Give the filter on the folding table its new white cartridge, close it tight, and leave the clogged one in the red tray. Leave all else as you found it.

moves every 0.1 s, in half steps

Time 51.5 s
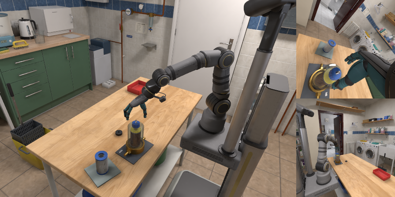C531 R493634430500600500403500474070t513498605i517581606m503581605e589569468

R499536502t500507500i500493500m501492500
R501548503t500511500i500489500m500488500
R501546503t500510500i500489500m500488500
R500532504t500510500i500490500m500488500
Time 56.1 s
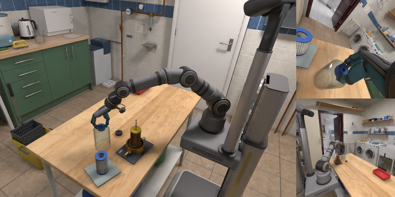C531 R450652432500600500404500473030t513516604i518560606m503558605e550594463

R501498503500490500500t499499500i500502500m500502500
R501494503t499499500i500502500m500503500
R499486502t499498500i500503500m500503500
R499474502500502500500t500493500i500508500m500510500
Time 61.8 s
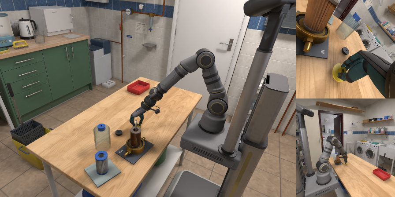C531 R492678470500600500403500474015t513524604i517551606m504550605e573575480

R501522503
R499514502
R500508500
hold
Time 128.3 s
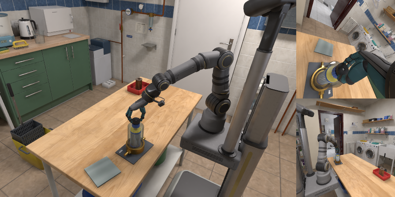C531 R493639431501600499402501481031t512518604i519562605m503561605e588570467

R499498497502604501500t504512498i499489498m500495499
R498498499502614501500
R498498499504624502500
R498498499504628502500e437536428
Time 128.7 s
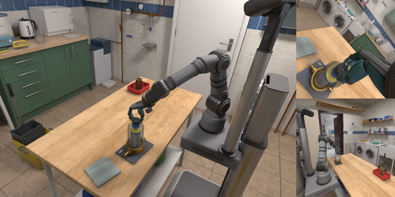C531 R493639431501600499418501557031t513517604i518561605m503560605e582572460

R498498499504630502500
R500498500502630501500
R500498500502630501500
R499500502502630501500
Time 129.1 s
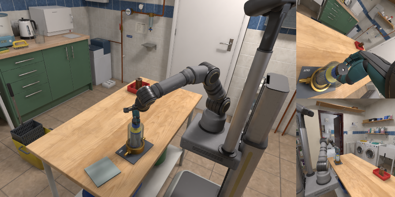C531 R493639431500600499484501599031t512517604i518561605m503560605e569582447

R499500502502610501500
R499500502501566498500
hold
R499498502501506498500
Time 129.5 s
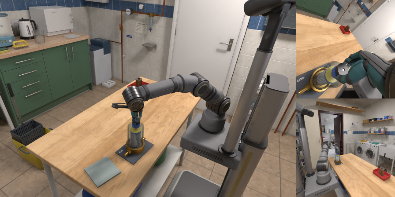C531 R493639430500600500523500597031t512517604i518561605m503560605e558593442

hold
hold
hold
R499498502500496500500t502508499i499495499m501498500
R501498503500492500500t500501500i500499500m500499500
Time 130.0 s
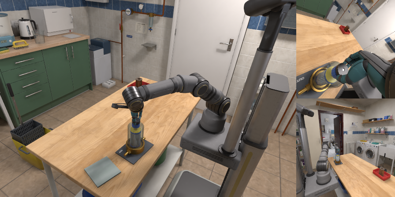C531 R493639430500600500523500597031t512517604i518561605m503560605e558594442

R501498503500490500500t500499500i500501500m500501500
R499500502500482500500t500498500i500501500m500502500
R499500502500448500500t500498500i500502500m500503500
R499498502500408500500t500498500i500503500m500503500
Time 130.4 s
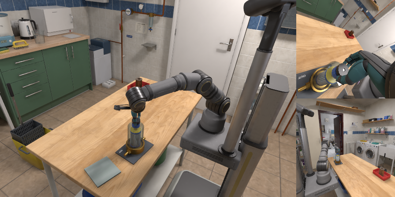C531 R492639431500600500502500600037t512514605i518564605m503563605e561590443

R502496501499380502500t500495500i500506500m500506500
R502498501499372502500t500496500i500504500
R502498501500370500500m501503500
R502498501500370500500
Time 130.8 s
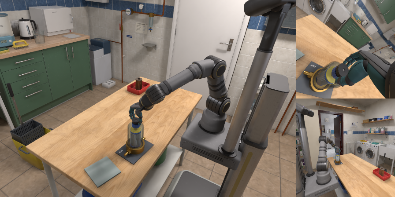C531 R493639430500600500438500578045t512511605i518568605m503568605e576576453

R502498501500370500500
R503498504498372499500
R503498504498382499500
R500498504497396501500
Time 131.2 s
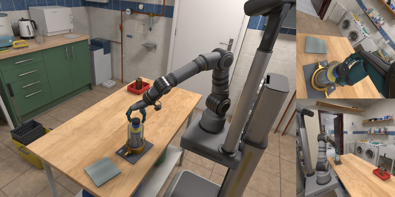C531 R493639430501600501401501510045t512510605i518568605m504568605e587570464

R498498504497406501500
R497498505497408501500
R497496505497408501500
R496496503497400501500
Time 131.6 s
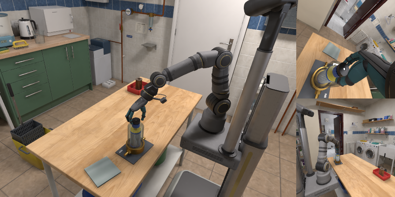C531 R493639431500600501415501447045t512510605i518568605m504568605e587570468

R496496500497388501500
R498498499498376499500
R497498501496370498500
R499498502496370498500
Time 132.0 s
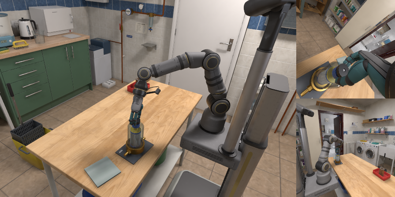C531 R493639430500600501475501403045t512510605i518568605m504568605e574574470

R499498502496370498500
R499498502496370498500
R498498504499368497500e393600473
R500500504499390497500
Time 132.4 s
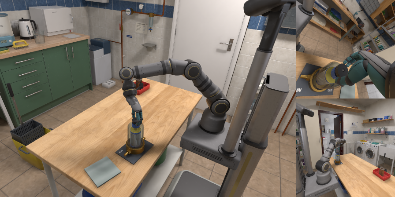C531 R493639430499600500545500411045t512510605i518568605m504568605e555587469

R502500505501432498500
R503500504
hold
hold
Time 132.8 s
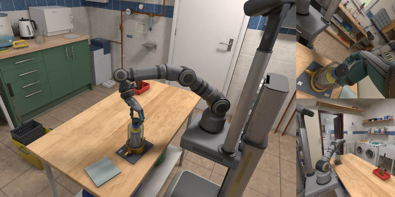C531 R493639431500600500569500428045t512510605i518568605m504568605e549595466

hold
R502498501500504500500t500506500i500495500m500495500
R501498503500508500500
R501498503500510500500i500495500m500495500
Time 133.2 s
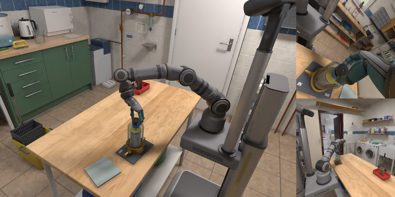C531 R493639431500600500567500426037t512515605i518564605m504564605e549594466

R501498503498510499500t500505500i500495500m500495500
R502498501498510499500i500495500m500495500
R501498503500518500500t501500500i499500500m500499500
R499498502500552500500t501506499i500498499m500499499
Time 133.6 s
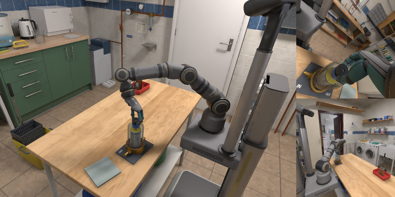C531 R493639430500600500562500422034t512515605i518562605m504562606e550592467

R499498502500592500500t502512498i500495499m500497499
R501498503500618500500t502515497i500492499m500496499
R504498502500628500500
R504498502500630500500t503514497i499490498m500495499
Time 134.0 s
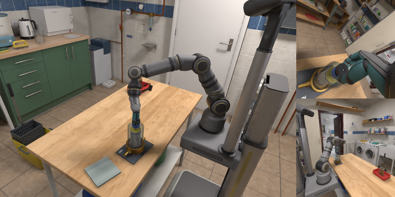C531 R493639431500600500493500400032t511517604i518561605m504561605e565579470

R504498502499630502500
R504498502499626502500
R504498502500620500500
R504498502500612500500
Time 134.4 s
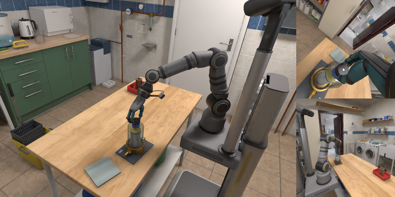C531 R493639431501600500425501434031t511518604i518562605m503561605e582571469

R502498501500602500500
R503498499499596502500
R503500499500594500500
R503498499502596501500
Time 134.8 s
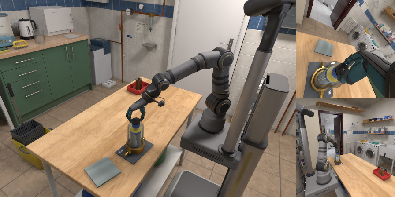C531 R493639431501600499401501489031t511518604i518562605m503561605e588570467

R500498500502604501500
R500498500502614501500
R500498500502624501500
R499498502502630501500
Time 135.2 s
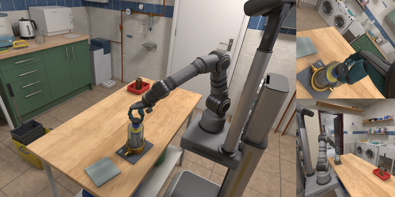C531 R493639431501600499417501556031t512518604i518562605m503561605e582572460

R499498502504630502500e429552422
R499498502502630501500
R499498502502630501500
R499498502500630500500
